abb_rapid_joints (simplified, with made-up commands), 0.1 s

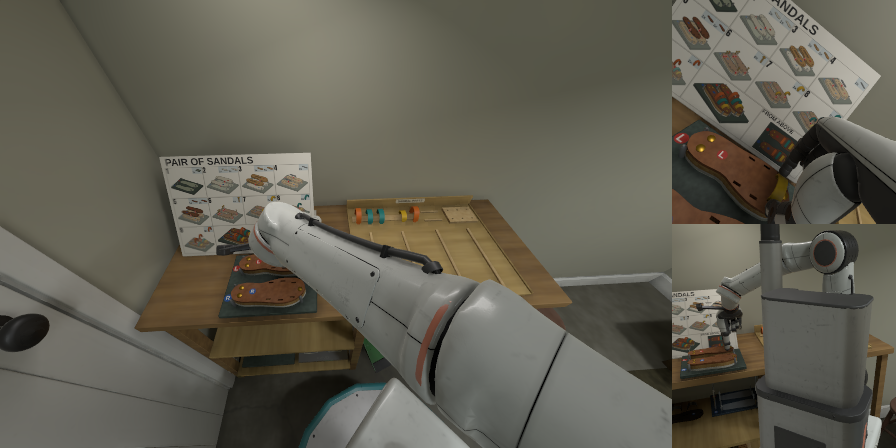R joints -83 1 114 -48 43 49, 193 554 868, 2 3 -100, 68 73 4, 23, tips 22 37 177, 22 98 178, 9 64 90, -15 60 80, -31 59 73. Torso joints 318. Base. Head 43 46. Camera -1 213 1386, 51 47 -72, 68 -73 0
MoveAbsJ [-83.0,1.2,113.7,-48.1,43.5,48.9], v10, fine, tool0;
g_MoveTo 22.6;
Set_thumb [21.6,37.0,176.5];
Set_index [21.7,97.9,178.2];
Set_middle [9.2,63.9,90.0];
Set_ring [-14.5,60.2,79.8];
Set_little [-31.2,59.3,72.5];
Set_torso [318.3];
Set_base [0.0,0.0,0.0];
Set_head [43.0,46.1];

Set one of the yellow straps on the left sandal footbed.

MoveAbsJ [-83.0,1.2,113.7,-48.2,43.4,49.0], v10, fine, tool0;
g_MoveTo 24.9;
Set_thumb [21.6,34.9,176.5];
Set_index [21.7,98.8,178.2];
Set_middle [9.2,63.9,90.6];
Set_ring [-14.8,60.7,79.7];
Set_little [-30.2,58.6,73.1];
Set_base [0.0,0.1,0.0];
